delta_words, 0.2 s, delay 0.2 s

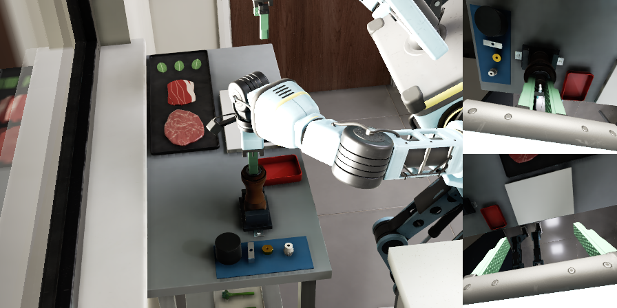R 30 917 1599, -1 100 -1, -10 0 100, 110. L -3 1074 1224, 0 100 1, -1 -1 100, 17. Camera 1235, -3 65 76, 100 5 0

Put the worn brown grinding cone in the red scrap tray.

R right 0 L up 28 close 17
